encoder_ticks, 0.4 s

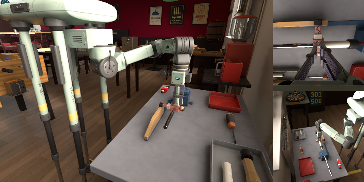R joints -66 99 76 125 75 96 122, 604 13 876, 0 0 -100, 5 100 0, 8. Torso joints 593. Base. Camera 700 -638 1177, -39 85 -36, 91 41 -1
1298,3177,2917,3472,2897,3136,3431,8,593,0,0,2048

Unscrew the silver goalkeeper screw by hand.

1268,3255,2951,3480,2858,3060,2817,5,593,0,0,2048
